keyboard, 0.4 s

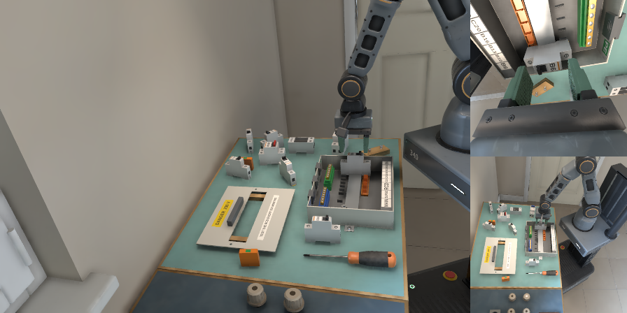R 247 596 1033, 0 100 1, -94 0 33, 54. Base. Camera 703, -8 49 87, 99 16 0

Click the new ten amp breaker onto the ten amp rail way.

> a47 r15 w51 e29 z6
